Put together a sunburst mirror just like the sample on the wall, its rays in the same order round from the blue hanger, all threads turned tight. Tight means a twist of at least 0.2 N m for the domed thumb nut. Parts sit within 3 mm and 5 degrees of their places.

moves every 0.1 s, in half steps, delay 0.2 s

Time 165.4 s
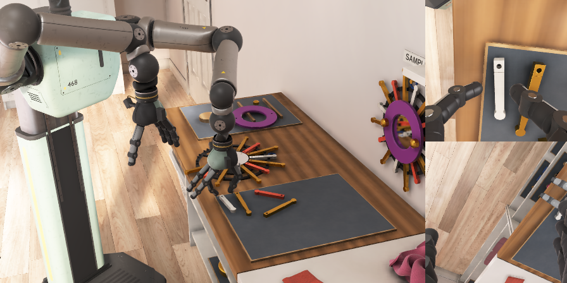C526 R448671591500600499565501576126t500425645i523574647m500574647r477574647e382576564 L497727624498600500595502532029t500524645i523398630m500478646r477397629e504627692

L500498502
L500498502500500498500
hold
hold
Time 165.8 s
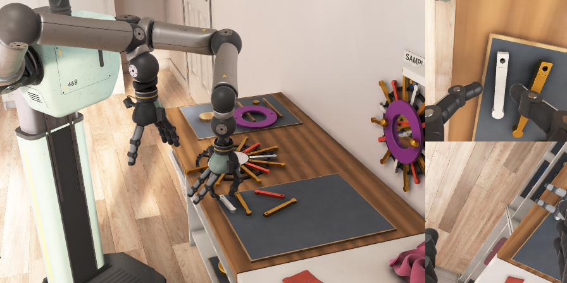C526 R448671591500600499565501576126t500425645i523574647m500574647r477574647e382576564 L497728623497600499593503537029t500524645i523398630m500478646r477397629e503628690

L503502495t500499500m500501500
L508508490500498500500m500502500
L506516492t500493498i500502502m500510497r500502501
L502518498t500497500i500499500m500502500r500500499
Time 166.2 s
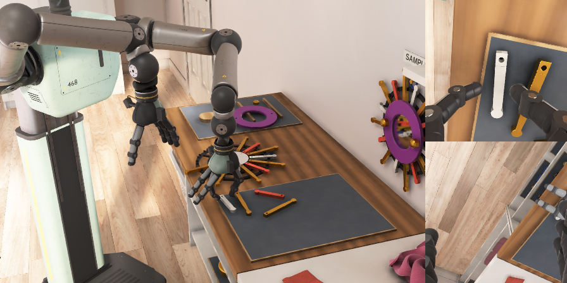C526 R448671591500600499565501576126t500425645i523574647m500574647r477574647e382576564 L497728622498600499593502538029t500524645i523398630m500478646r477397629e503628690

L498516502t500495499i500500501m500506499r500500499
L498510502t500491497i500504503m500513496r500504503
L498504500t500501501i500500499m500498501r500499500
Li500498498r500499500
